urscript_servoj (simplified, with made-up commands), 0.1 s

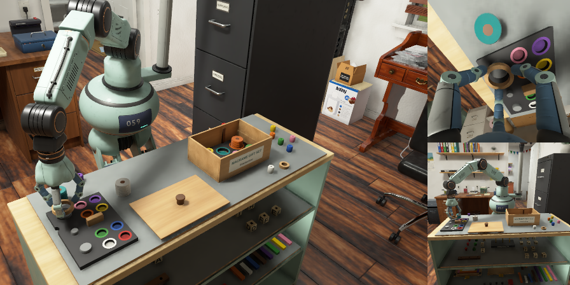R joints 40 52 67 7 55 -83, 471 -409 858, 1 0 -100, 77 64 0, 49, tips 0 -32 146, 29 16 146, -29 17 146. Torso joints 267. Base. Camera 1260 -538 1506, -67 53 -52, 59 81 6
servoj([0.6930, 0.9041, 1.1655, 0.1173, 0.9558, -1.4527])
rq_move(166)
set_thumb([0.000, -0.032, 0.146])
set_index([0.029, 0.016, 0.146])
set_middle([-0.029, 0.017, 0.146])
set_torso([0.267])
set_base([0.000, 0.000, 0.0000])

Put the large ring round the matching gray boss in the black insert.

servoj([0.6923, 0.9228, 1.1710, 0.1194, 0.9309, -1.4555])
rq_move(192)
set_thumb([0.000, -0.022, 0.143])
set_index([0.016, 0.010, 0.142])
set_middle([-0.017, 0.010, 0.142])
